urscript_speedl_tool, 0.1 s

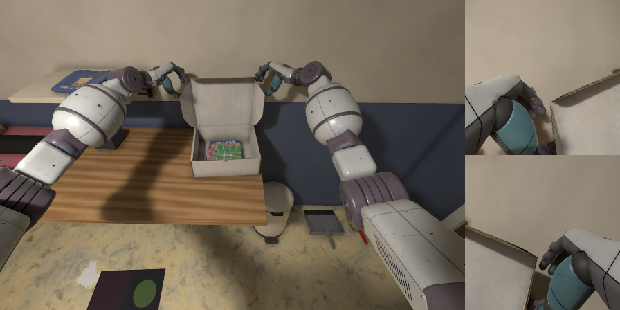R 129 403 871, -50 79 36, -25 -53 81, 59, tips 21 18 153, 30 98 154, 6 98 154. L -215 400 850, 44 79 42, -15 53 -84, 60, tips 22 -18 153, 30 -98 155, 6 -99 154. Base. Head 0 43. Camera 1504, 0 68 73, 100 0 0

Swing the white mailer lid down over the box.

speedl(in_tool([0.038, 0.002, 0.022, 0.00, 0.00, 0.00]), a=5) # right
rq_move(127) # right
set_thumb([0.000, 0.000, 0.000]) # right
set_index([0.000, 0.000, 0.000]) # right
set_middle([0.000, 0.000, 0.000]) # right
speedl(in_tool([0.036, -0.005, 0.024, 0.00, 0.00, 0.00]), a=5) # left
rq_move(125) # left
set_thumb([0.000, 0.000, 0.000]) # left
set_index([0.000, 0.000, 0.000]) # left
set_middle([0.000, 0.000, 0.000]) # left
set_base([0.000, 0.000, 0.00])
set_head([0.00, 0.00])
